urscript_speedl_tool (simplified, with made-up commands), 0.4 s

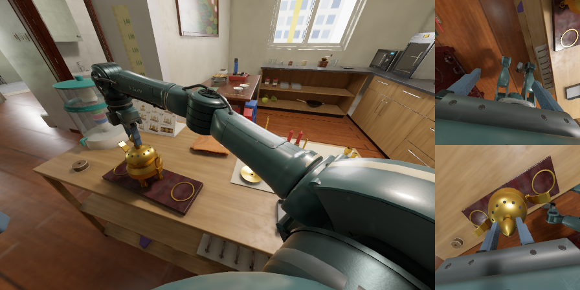R -294 288 429, 0 100 0, 77 0 -64, 36. L -299 165 44, 0 100 0, 80 0 60, 110. Base. Head -37 36. Camera 520, 0 59 81, 100 0 0

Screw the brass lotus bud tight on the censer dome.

right: speedl(in_tool([0.001, 0.001, -0.001, 0.00, 0.00, -2.11]), a=5)
right: rq_move(172)
left: speedl(in_tool([0.000, 0.000, 0.000, 0.00, 0.00, 0.00]), a=5)
left: rq_move(0)
set_base([0.000, 0.000, 0.000])
set_head([0.00, 0.00])
